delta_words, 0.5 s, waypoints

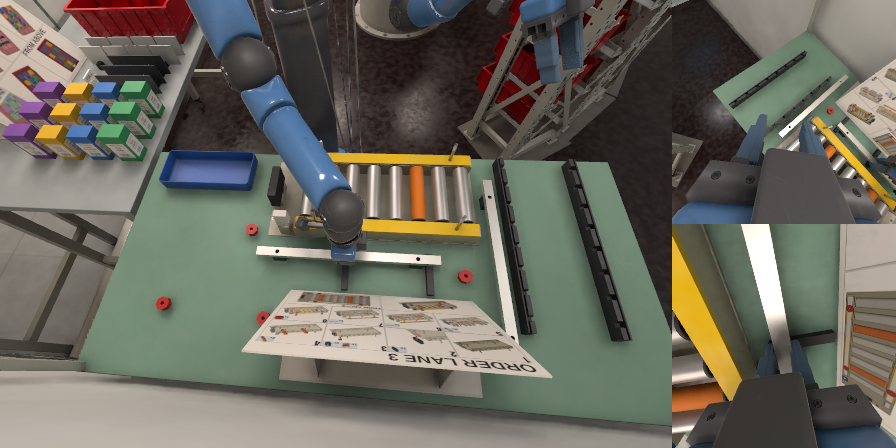R -18 690 251, 0 100 0, -8 0 -100, 21. L 362 379 466, 37 77 -52, -81 0 -58, 47. Base. Camera 730, -6 90 43, 100 6 0

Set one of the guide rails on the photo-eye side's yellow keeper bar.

R right 4 up 86 away 12 tipnear 2 tipleft 2 close 10 L near 1 tipaway 0 B500500500
